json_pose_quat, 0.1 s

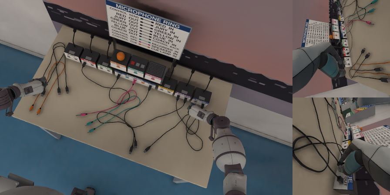R 779 -393 47, 59 11 -80, 1 99 15, 3, tips 19 41 153, 24 73 155, 9 56 78. L 555 457 212, 62 36 -70, -51 86 -1, 12, tips 21 -35 154, 23 -81 155, 8 -54 93. Base. Camera 218 -181 1477, 34 5 -94, 34 -94 7
{"right": {"position": [0.779, -0.393, 0.047], "rotation": [0.310, 0.028, 0.948, 0.069], "gripper": 0.003, "thumb": [0.019, 0.041, 0.153], "index": [0.024, 0.073, 0.155], "middle": [0.009, 0.056, 0.078]}, "left": {"position": [0.555, 0.457, 0.212], "rotation": [0.377, -0.245, 0.888, 0.100], "gripper": 0.012, "thumb": [0.021, -0.035, 0.154], "index": [0.023, -0.081, 0.155], "middle": [0.008, -0.054, 0.093]}, "base": [0.000, 0.000, 0.000]}

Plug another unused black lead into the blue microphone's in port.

{"right": {"position": [0.789, -0.392, 0.046], "rotation": [0.311, 0.035, 0.948, 0.062], "gripper": 0.000, "thumb": [0.022, 0.049, 0.151], "index": [0.025, 0.066, 0.153]}, "left": {"position": [0.555, 0.457, 0.211], "thumb": [0.021, -0.036, 0.154], "middle": [0.008, -0.054, 0.092]}}
